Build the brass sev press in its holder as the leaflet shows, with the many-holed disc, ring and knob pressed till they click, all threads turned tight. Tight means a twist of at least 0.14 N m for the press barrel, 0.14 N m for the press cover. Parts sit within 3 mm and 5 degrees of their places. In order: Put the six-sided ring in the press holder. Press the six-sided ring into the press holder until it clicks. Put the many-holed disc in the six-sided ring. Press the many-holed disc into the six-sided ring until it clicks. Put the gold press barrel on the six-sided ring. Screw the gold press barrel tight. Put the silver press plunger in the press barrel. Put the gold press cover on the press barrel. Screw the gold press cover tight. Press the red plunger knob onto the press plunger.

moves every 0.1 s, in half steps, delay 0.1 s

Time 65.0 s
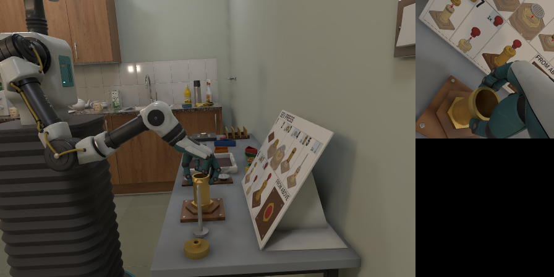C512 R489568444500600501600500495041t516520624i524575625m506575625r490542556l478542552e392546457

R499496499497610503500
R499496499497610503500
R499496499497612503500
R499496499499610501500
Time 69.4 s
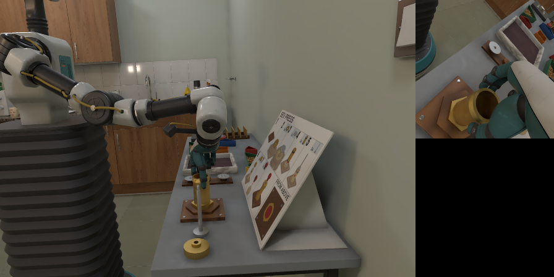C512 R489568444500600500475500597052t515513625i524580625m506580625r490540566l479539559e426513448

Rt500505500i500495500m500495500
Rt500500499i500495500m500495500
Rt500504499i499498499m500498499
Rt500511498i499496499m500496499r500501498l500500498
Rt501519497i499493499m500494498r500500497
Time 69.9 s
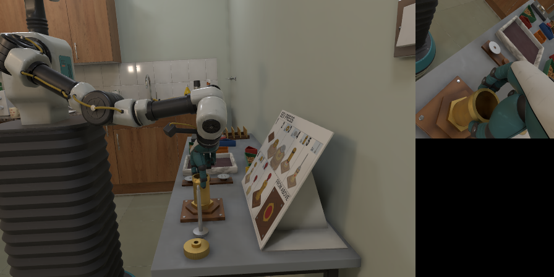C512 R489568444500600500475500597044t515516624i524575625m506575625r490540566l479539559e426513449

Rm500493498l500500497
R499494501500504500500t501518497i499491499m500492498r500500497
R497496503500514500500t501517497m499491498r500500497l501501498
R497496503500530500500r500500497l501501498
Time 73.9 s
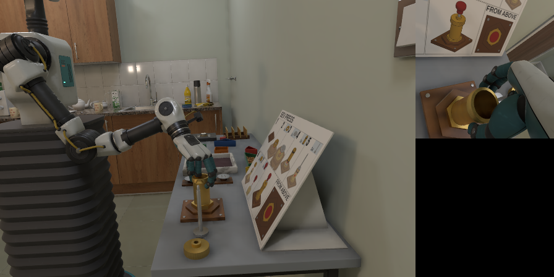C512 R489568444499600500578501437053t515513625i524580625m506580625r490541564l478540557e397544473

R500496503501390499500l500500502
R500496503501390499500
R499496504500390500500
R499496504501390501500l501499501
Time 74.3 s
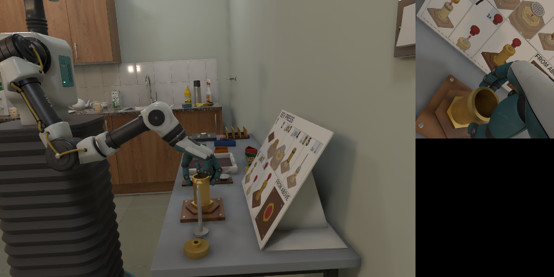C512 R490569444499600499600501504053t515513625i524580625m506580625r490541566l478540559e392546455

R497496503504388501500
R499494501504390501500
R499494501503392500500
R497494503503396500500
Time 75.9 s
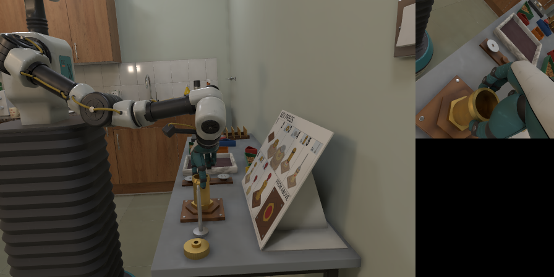C512 R490568444500600500479500598044t515517625i524576626m506576625r490541566l479539560e425514448

Rt500502500i500499500m500499500
Rt501509498i499497499m500497499r500500499l500501499
Rt501517497i499495499m500494498r500500497l500500497
Rt501519496i499492499m500492498
R497496503500506500500r500500497l501500497
R497496503500514500500i499491499m500491498r500500497l501501497
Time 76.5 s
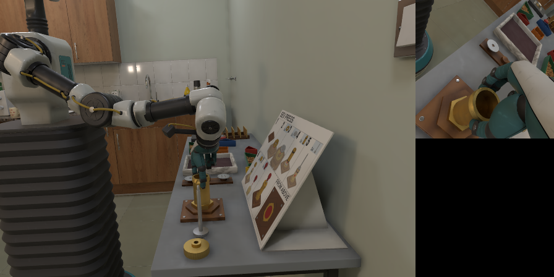C512 R490568444500600500479500598041t515519624i524575625m506575625r490541563l479539557e425514448

R499496501499536499500
R499496501499560499500r500500497l500500498
R497496503500574500500r500500497l500500498
R499496501500588500500
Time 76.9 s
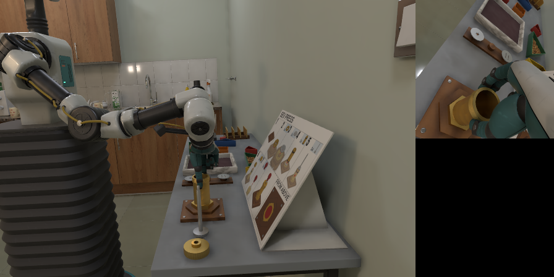C512 R490569444500600500512500599041t515519624i524574626m507575625r490540560l479540554e417523445

R499496501500600500500
R499496501499604499500r499501498l500501498
R499496501499608499500
R499496501500610500500
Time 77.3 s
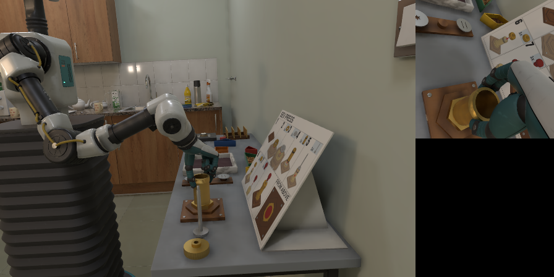C512 R490569444500600500576500564041t515519624i524574626m507575625r490541557l479540552e400537442

R500496500500610500500
R500496500499610501500i499491498r500502499l500501499
R499496499499610501500
R499496499499610501500
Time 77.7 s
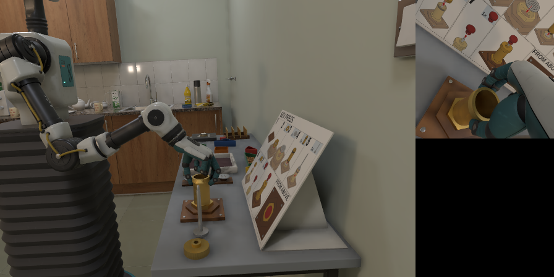C512 R490569444500600501599500487041t516519624i524574625m507575625r490542556l478541551e392546456

R499496499497610503500
R497496500497612503500
R497496500497612503500
R496496499499612501500
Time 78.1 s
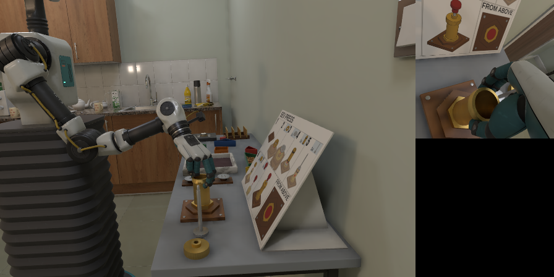C512 R490569444500600502566501425041t516518624i524574625m507574625r490543556l478542550e398544474

R496496499499610501500
R497496500499608501500
R497496500500604500500
R494494500500578500500
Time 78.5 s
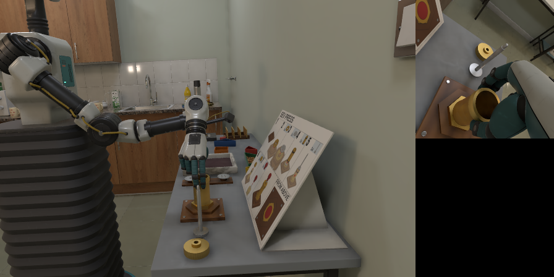C512 R490569444500600500480500402041t513518624i524573625m507574625r490543556l478542550e413532478

R494494500499536501500
Rt507518497i498493499m499493498
R494494500501502499500
R496494499t509518497
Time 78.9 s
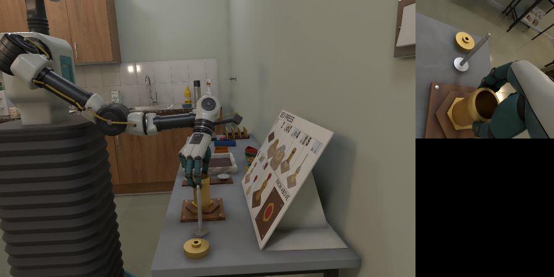C512 R489569444500600500456499410040t511518624i525573625m506573625r490543556l478542550e421524477

hold
R499494499500506500500
R501494499500514500500
R501494499501514499500
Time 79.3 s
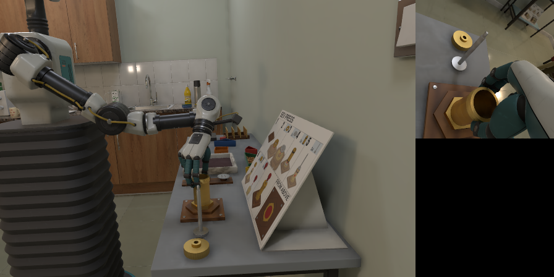C512 R489569444500600500454500411040t513518624i524574625m506573625r490543556l478542550e421524477

R500494497501508499500
Rt509519497m500495499
hold
Rt509518497
Rt505508499i499496499m500498499
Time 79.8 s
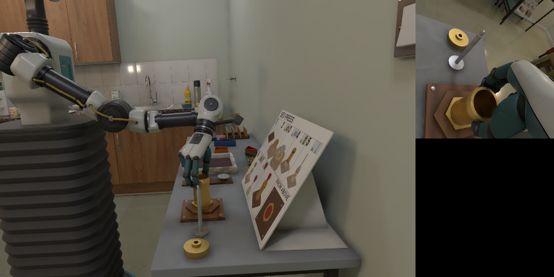C512 R489569444499600500448500415040t512518624i524574625m506573625r490543556l478542550e423521477

Rt500499500i500501500m500500499
Rt500497500i500502500m500502500
Rt500496500i500505500m500505500
Rt502493500i500509500m500510501r500499502l500499502
Rt504494500r500499504l500499503
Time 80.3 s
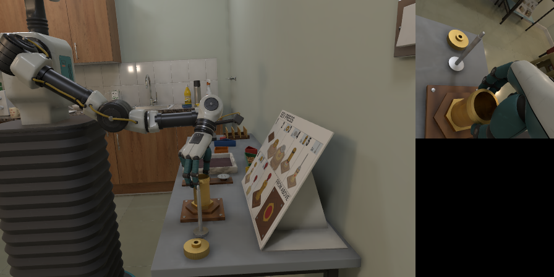C512 R489569444499600500448500415049t511513624i524577625m506576625r490543556l478542551e423521476

Rt504496500r500497505l501498506
Rt502500500r500499506l500499504
Rr500500504
Rt500502500r500501503l500500502
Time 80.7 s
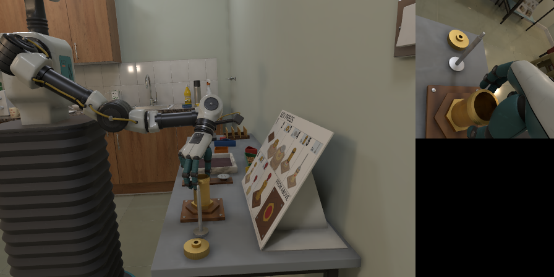C512 R489569444500600500448500415059t515509624i524583625m506583625r490540562l478540556e423521476

R497490503500490500500r500500502
R497482503500474500500r500500502
R497476503499456499500l501500502
R499468501500442497500m501500500r500499501
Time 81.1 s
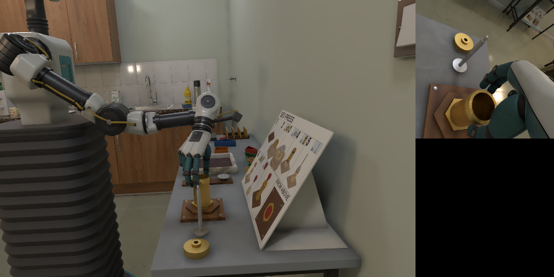C512 R489567444500600501456500410058t515510624i524583625m506583625r490541565l478540558e421524477

R497454497500444500500r500499501
R497440489500454500500l500499501
R498440465500470500500
R497446431
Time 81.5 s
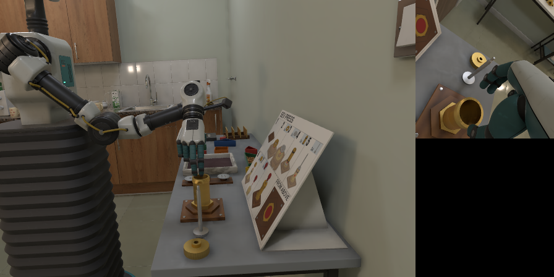C512 R489556442500600501496501400058t515510624i524583625m507583625r490540566l479539560e414531477

R496458407
R495472398
R496486412
R496496429
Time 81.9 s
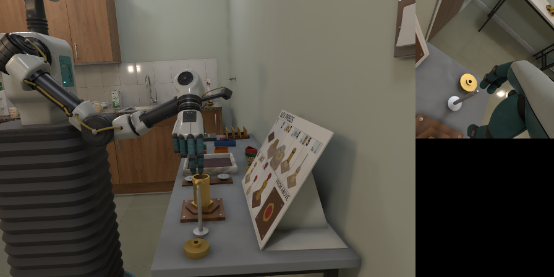C512 R489550421500600501498501400058t515510624i524583625m507583625r490540566l478539560e416530464

R496502458
R497500486
hold
hold
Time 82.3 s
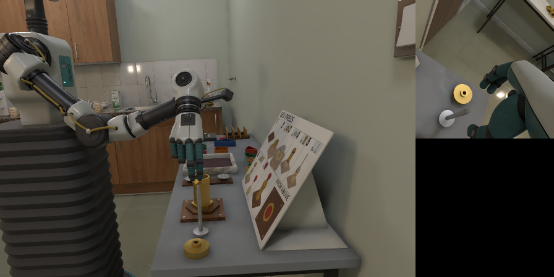C512 R489550413500600501498501400058t515510624i524583625m507583625r490540566l478539560e415529457

Rt500502500i500499500m500499500
R499500501t500512500i500488500m500488500
R499506501t500512500
R499508504499500499500t500511500i500489500m500489500
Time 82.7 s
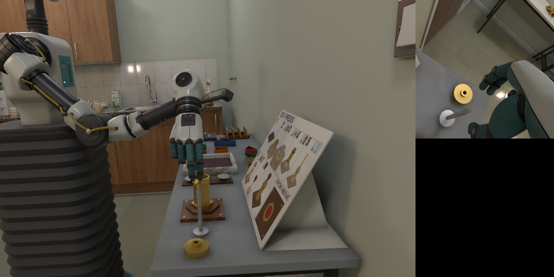C512 R489551413500600501498501400046t515516624i524577625m507577626r490540566l478539560e415529457

R497506506t500504499i500499499m500498499l500500499
R499504504t500501500i500497500m500498500l501500500
R499506504t500501500m500498500
R499508504t501507499i499494500m499494499r500501498l500501498
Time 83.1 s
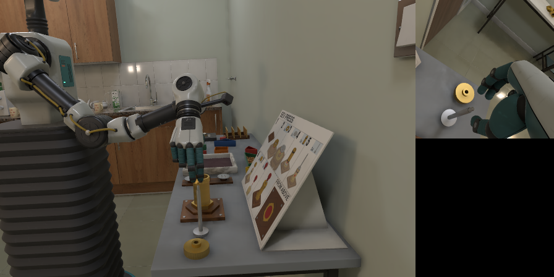C512 R489553414500600500498500400033t515523624i524571625m507571625r490540566l479539559e415530457

R497508503t500501500i500499500m500499500r500501500l500501500
R499520501t500508499i500497499m500497499r500500499l500500499
R499534501t500498501i500502500m500502501r500500501l500500501
R497540503
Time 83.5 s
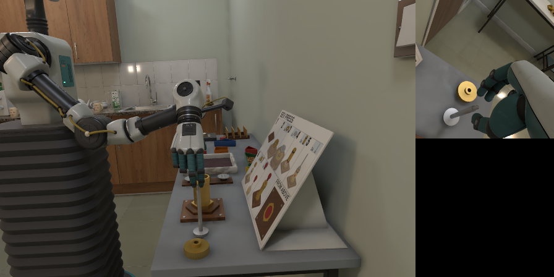C512 R489558414500600500498500400024t515528624i524567625m506567625r490541565l479539559e414531458

R497536503499498499500r500500501
R499520501t500498500m500501500
hold
hold
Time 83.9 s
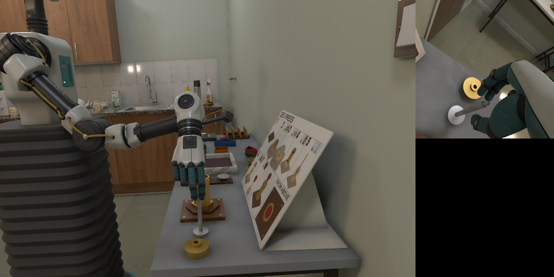C512 R489564414501600500499500400029t515525624i523569625m506569625r490540566l478539559e412533458

hold
Rt500505500i500496500m500495500
hold
Ri500496500m500495500
Rt500504500i500496500m500495500
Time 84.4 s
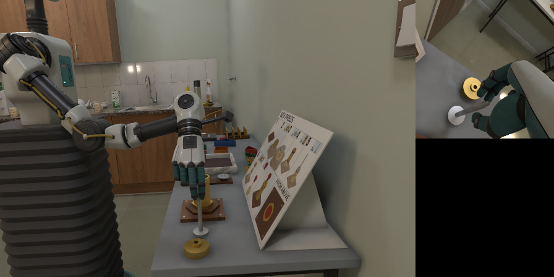C512 R489564414501600500499500400022t515529624i523566625m506565625r490540566l478539559e412533458

Rt500503500i500496500m500495500
Rt500503500i500496500m500495500
Rt500504500i500496500m500495500
Ri500496500m500495500
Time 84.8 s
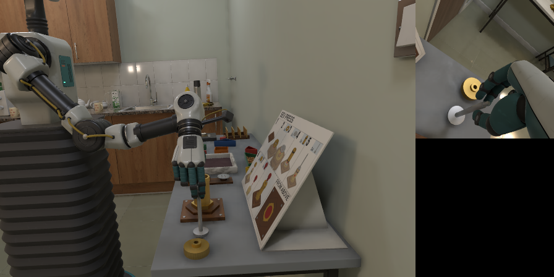C512 R489564414501600500499500400013t516532624i523561625m506559625r490540566l478539559e412533458

Rt499504500i500496500m500495500
Rt499504500i500496500m500495500
Rt500504500i500496500m500495500
Rt500499500i500495500m500500499
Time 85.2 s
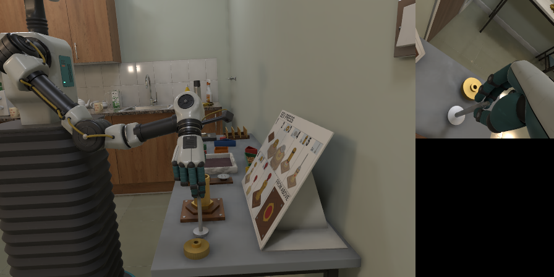C512 R489564414501600500499500400004t515536625i524556625m506554626r490540566l478539559e412533458

R497498503i500495500
Rt500505498i500499499m500497498r500500499
Rt501509498m500495499r500500497l501500498
hold
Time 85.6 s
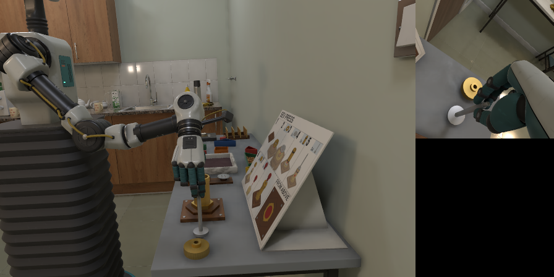C512 R489564414501600500499500400003t515536624i524554625m506553625r490540566l478539559e412533458

R499494501i499498499r500500497l501500497
R499488501t500505499i499496499r500500497
R499478501r500500497l500500498
R497462503500496500500r500500497l500500498
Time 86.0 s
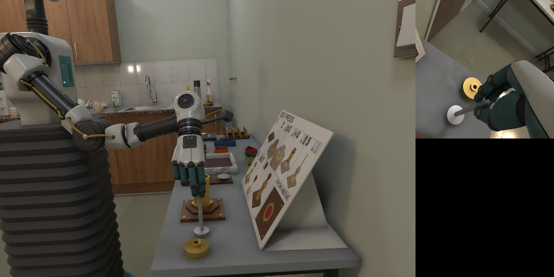C512 R489563414501600500499500400000t516538624i524556626m506551625r490540562l479539556e412533458

R497448506500492500500
R499432513500488500500
R499422521500482500500t499507498i498495498r500501499l500501498
R499418533500476500500t499507497r500501498
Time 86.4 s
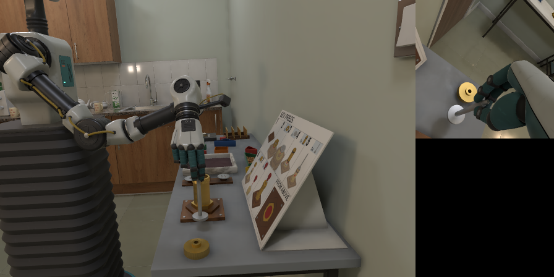C512 R489552416501600500507500400000t516538625i524556626m506551625r490540560l479540554e413532458

R499420544500472500500t500508497
R501428559500470500500r499501498l500501498
R501442571500470503500
R501460574500472503500t500507498i499494498
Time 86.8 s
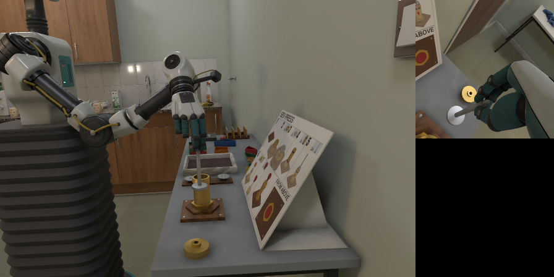C512 R489536426501600500528500404000t515539624i524556625m506551625r490541557l478541552e415531463

R501478571500474500500r500501499
R500492561501478499500
R499500550500482500500
R499502533500488500500
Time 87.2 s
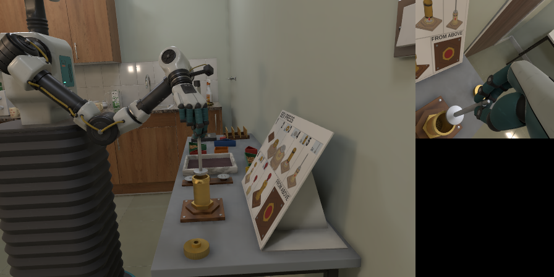C512 R490533440500600500545500411000t515538624i524555625m506551625r490542556l478541551e415531474

R499504521
R499502510500498500500
R499498504500498500500
hold
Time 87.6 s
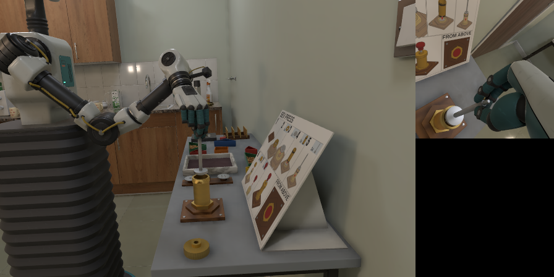C512 R490534444500600500549500413000t515538624i524555625m506551625r490542556l478541551e414532477

hold
R496498501
R496500501
R497500503
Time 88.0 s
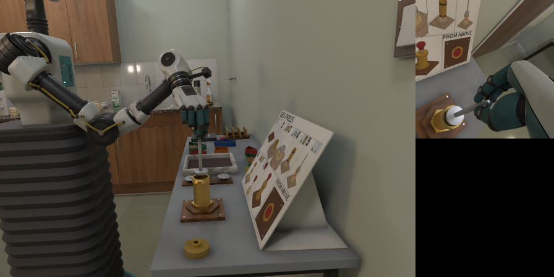C512 R490535444500600500549500413000t515538624i524555625m506551625r490542556l478541551e414532477

R497500503
R497500503
R497500503
hold
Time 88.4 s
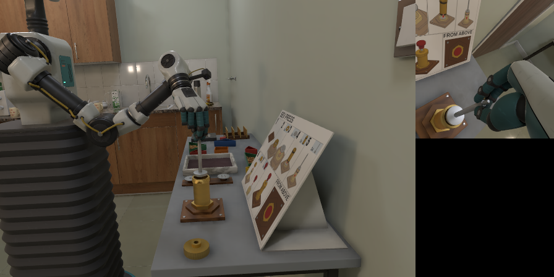C512 R490536444500600500549500413000t515538624i524555625m506551625r490542556l478541551e413532477

hold
hold
R497496503500500497500
hold
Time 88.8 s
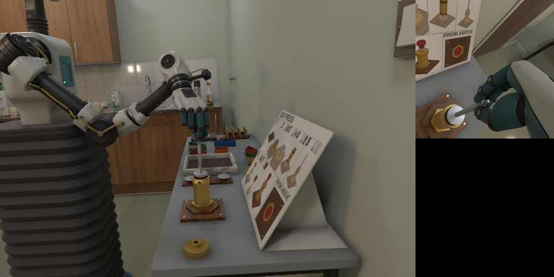C512 R490536444500600500549500413000t515538624i524555625m506551625r490542556l478541551e413533477

R497500503
R497502503
R499504504
R499502504
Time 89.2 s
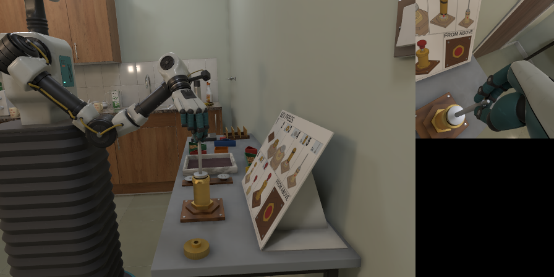C512 R490537444501600500549500413000t515538624i524555625m506551625r490542556l478541551e412533477

R497502503
R497500503
R497498503
Rm500499500r500501499
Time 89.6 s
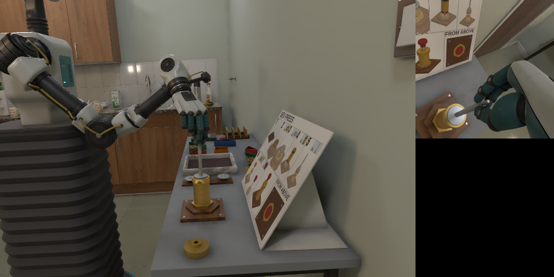C512 R490538444501600500549500413000t515538624i524555625m506551625r490542556l478541551e411534478

R499496501
hold
R499498501
R497520503
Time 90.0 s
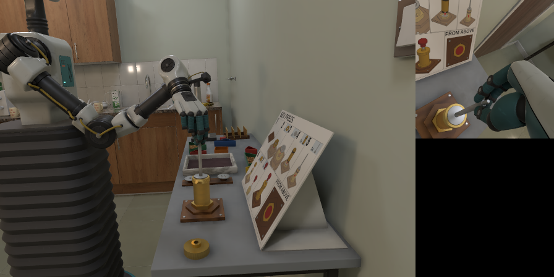C512 R490538444501600500549500413000t515539624i524556625m506552626r490543556l478541551e411534478

R497544503
R497556503
R497556503
R497558503
